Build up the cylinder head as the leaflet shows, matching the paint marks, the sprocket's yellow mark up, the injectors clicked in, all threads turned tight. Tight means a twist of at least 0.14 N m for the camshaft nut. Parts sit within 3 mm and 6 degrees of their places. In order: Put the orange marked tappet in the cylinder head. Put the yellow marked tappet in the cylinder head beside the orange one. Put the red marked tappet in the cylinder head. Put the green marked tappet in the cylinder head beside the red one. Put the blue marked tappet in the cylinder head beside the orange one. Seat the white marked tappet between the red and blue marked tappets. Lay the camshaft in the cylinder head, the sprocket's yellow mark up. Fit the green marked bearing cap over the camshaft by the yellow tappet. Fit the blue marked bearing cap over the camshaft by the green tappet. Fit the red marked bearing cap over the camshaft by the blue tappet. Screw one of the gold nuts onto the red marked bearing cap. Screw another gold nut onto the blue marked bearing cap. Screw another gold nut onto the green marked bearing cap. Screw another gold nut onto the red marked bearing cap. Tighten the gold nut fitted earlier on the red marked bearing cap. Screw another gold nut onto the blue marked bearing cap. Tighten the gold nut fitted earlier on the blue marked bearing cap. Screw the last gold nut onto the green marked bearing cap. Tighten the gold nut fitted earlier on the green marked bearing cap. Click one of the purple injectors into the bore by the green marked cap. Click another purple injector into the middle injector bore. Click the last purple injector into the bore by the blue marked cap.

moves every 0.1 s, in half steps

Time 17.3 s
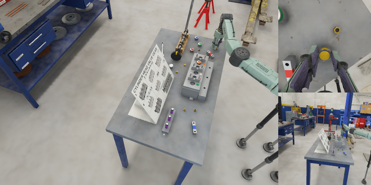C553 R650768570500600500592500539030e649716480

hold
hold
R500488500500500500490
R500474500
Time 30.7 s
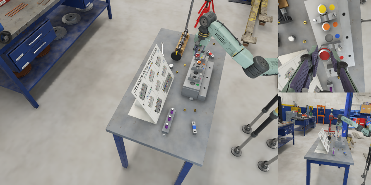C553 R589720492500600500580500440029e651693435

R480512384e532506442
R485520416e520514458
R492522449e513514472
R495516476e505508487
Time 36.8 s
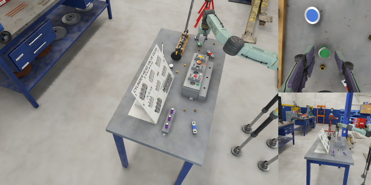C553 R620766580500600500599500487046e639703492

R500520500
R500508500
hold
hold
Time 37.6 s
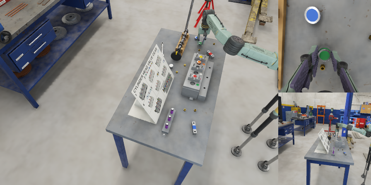C553 R620765580500600500599500487029e639703492

R499458496
R494448482
R486438462e505464468
R478432435e505460444
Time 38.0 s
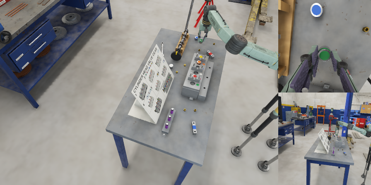C553 R618753575500600500599500487029e640698489

R472430417e499478428
R469434406e496494423
R467436404e503488425
R467436404e511480429
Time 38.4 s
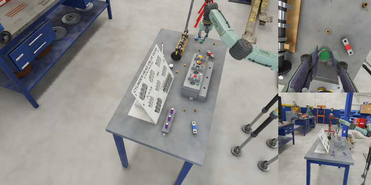C553 R612741557500600501599500487029e641693472

R468436402e515478429
R470442402e518478432
R468446402e521476437
R465450397e522482435
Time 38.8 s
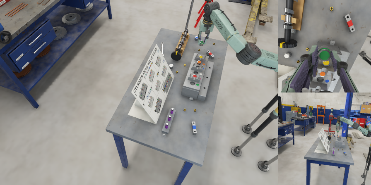C553 R605726533500600501599500487029e645689457

R465460397e521490439
R464472393e521496439
R463478388e523500440
R463486388e522504442
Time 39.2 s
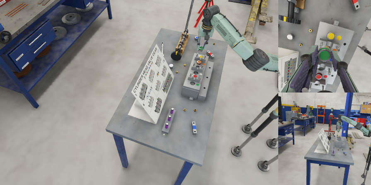C553 R597720510500600500599500487029e649687444

R463494386e522508443
R463500388e521510447
R462500390e523504454
R463500386e527498457
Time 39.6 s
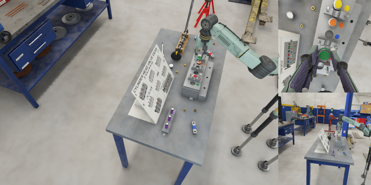C553 R590720489500600501599500487029e654689432

R463502388e523500464
R464506391e518506469
R466512400e512512474
R475518422
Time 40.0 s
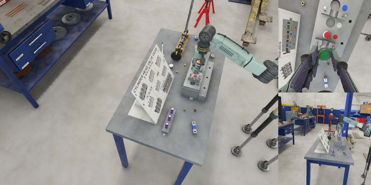C553 R583721465500600501599500487029e658690425

R484522453
R492516480
hold
hold
hold
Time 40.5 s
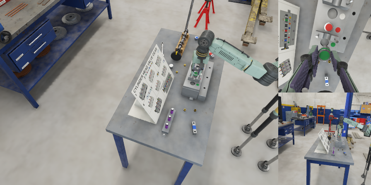C553 R581725459500600500599500487029e659693423

R500530502
R500562502e500526482
R498580500e501534478
R500580500e503534478
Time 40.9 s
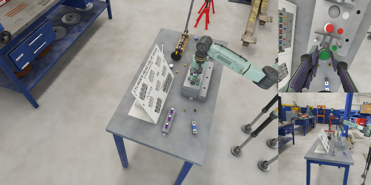C553 R581735459500600500599500487029e659697420

R502562500e500532484
R500536500e500518492
R500522500
R500518500
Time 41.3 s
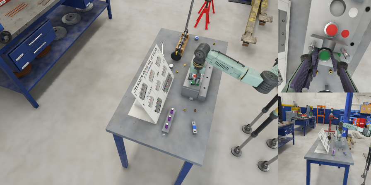C553 R581745459500600500599500487029e659702417

R500510500
hold
hold
R500500500500500500510
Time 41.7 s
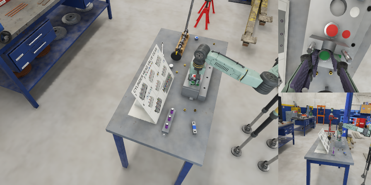C553 R581747459500600500599500487029e659703417

R500500500500500500508
hold
hold
hold
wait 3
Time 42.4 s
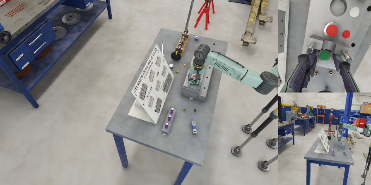C553 R581747459500600500599500487037e659703417

R500470500
R500438500
R502416500e499458520
R501414502e498454526
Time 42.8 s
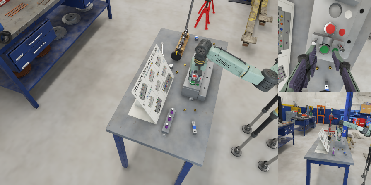C553 R581736459500600500599500487037e659698419

R506430520e496464526
R510456544500504500509e492476525
R519476576500508500500e487484528
R526488601500510500500e482488533
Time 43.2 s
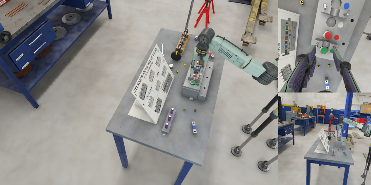C553 R583725468500600500599500484042e658692425

R530496616500512500500e476492540
R532500618500514500500e475492543
R532504617500512500500e474494549
R530508616500512498500e473496553
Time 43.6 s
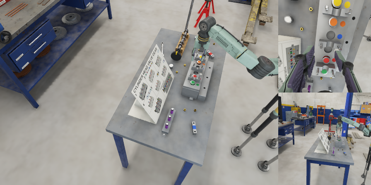C553 R589724490500600500597500476046e653690434

R530512616500512498500e472500557
R530516616502512500500e474502558
R529522612502512500500e473506563
R529524612500512500500e474508568
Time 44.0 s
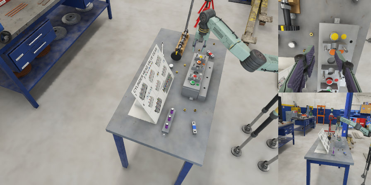C553 R595727515500600500595500468046e647690447

R530528616500512500500e477510571
R529532614502512500500e479512573
R529532614502512500500e482516578
R529534612502512500500e485516583
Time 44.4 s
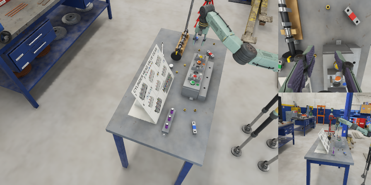C553 R602734542500600500591500458046e642693464

R531534614502512500500e490514586
R529532612500512500500
R529532610500512500500
R531534614502512500500
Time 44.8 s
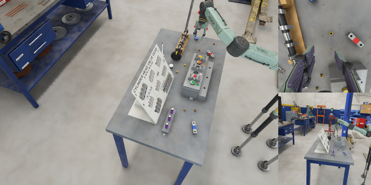C553 R608741567501600499587499450046e640697484

R529534612502512500500e514518598
R529534612502512500500
R527536605501510502500
R526542601501510502500
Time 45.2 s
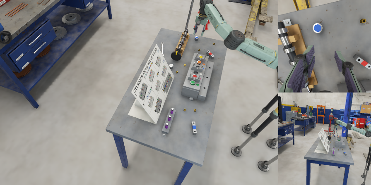C553 R614749590501600500582499443046e644702507

R519542574501508502500
R512536544502506500500
R502520517
R499506506
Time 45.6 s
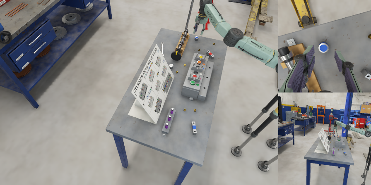C553 R617756601501600500580499440046e648707517

hold
hold
hold
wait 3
R499500498
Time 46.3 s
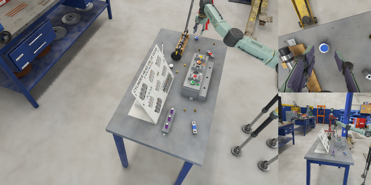C553 R617756601500600500580500440046e647707517

Re500492500
hold
hold
R498516500
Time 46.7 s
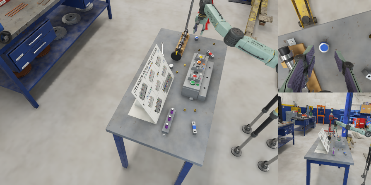C553 R617756601500600500580500440046e648706517

R498530500
R498540500
R500540500
R500536500
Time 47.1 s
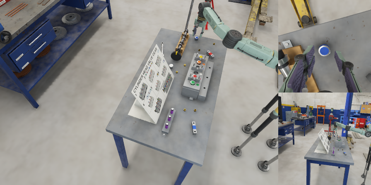C553 R616763601500600500580500439046e646710516

R500530502500500500476
R500520500
R500508500
R500502500
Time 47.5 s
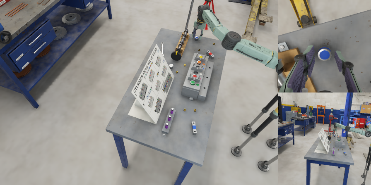C553 R616768601500600500580500440046e645713516

hold
hold
hold
hold
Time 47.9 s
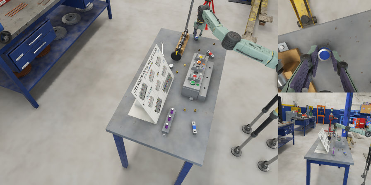C553 R616768601500600500580500440030e645713516

hold
R500486500
R500474500500500500490
R500462500e507476504
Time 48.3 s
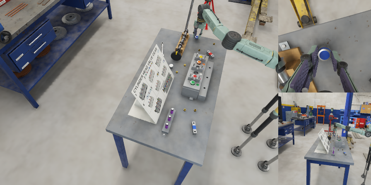C553 R616766601500600500580500440029e646712516

R501458496
R497448479
R490440456
R483436426
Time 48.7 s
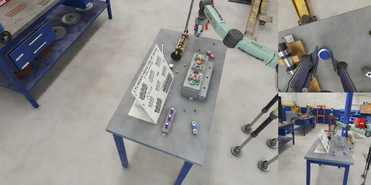C553 R615755597500600500580500439029e645706512

R479436405e476456410
R478440394498500500500
R478444392
R478446392e492470404
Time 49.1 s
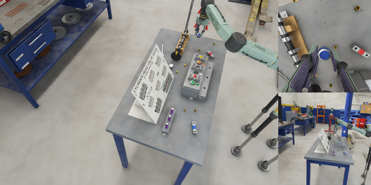C553 R611742575499600500580501439029e641698491

R477444390e499468407
R477442388e505470409
R479446390e508476414
R476450392e511480418
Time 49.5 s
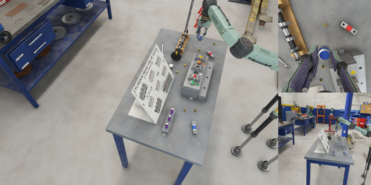C553 R607732555500600500580501439029e642691471

R476452385e515482417
R476460383e520486416
R476468383e521490419
R473478379e524498417
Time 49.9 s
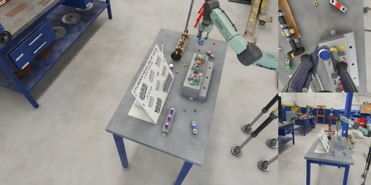C553 R602721527500600500580500439029e646688453

R475490381e525504422
R474502383e526510424
R477510388e525512428
R483518416
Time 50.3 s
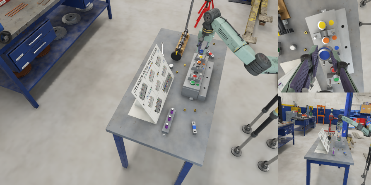C553 R597721502500600500580500439029e651690436

R490524448
R495518478
hold
hold
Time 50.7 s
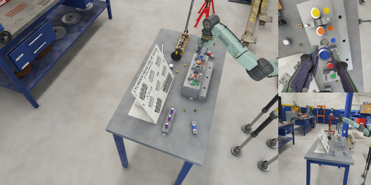C553 R595724495500600500580500439029e653693432

hold
R500530500
R500562500e498528483
R498582500e499536479
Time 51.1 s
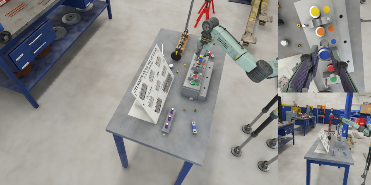C553 R595731495500600500580500439029e652696430

R500582500e498536481
R500564500
R500536500
R500522500
